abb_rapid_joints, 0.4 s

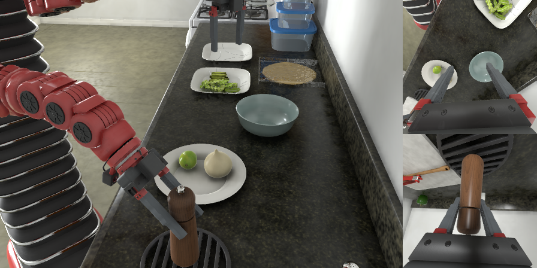R joints 0 23 -16 6 -17 -16 8, 839 138 144, 71 30 -64, -39 92 0, 45. L joints -13 37 36 6 -24 -40 -70, 468 538 271, 0 0 -100, 0 100 0, 80. Torso joints 791. Camera 1194 -89 619, -67 49 -57, 60 80 -2
T_ROB_R: MoveAbsJ [0.1,23.4,-16.0,6.2,-16.8,-16.0,8.0], vmax, fine, tool0;
T_ROB_R: g_MoveTo 44.9;
T_ROB_L: MoveAbsJ [-13.5,37.2,36.3,6.0,-23.7,-39.6,-69.8], vmax, fine, tool0;
T_ROB_L: g_MoveTo 80.0;
Set_torso [790.6];

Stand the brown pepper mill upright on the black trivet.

T_ROB_R: MoveAbsJ [-1.0,23.3,-15.0,5.2,-16.8,-14.4,8.8], vmax, fine, tool0;
T_ROB_R: g_MoveTo 35.1;
T_ROB_L: MoveAbsJ [-13.3,37.2,36.2,6.0,-23.7,-39.5,-69.7], vmax, fine, tool0;
